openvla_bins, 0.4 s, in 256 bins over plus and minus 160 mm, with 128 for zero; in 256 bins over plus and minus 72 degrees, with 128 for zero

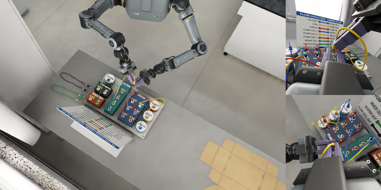R -64 -92 1463, 31 77 56, -80 53 -29, 11. L -54 -70 1494, -80 52 -29, -59 -74 32, 20. Base. Camera 2249, 4 -42 -91

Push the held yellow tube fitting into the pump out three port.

128 127 125 128 128 128 0 133 125 130 128 128 128 54 128 128 128
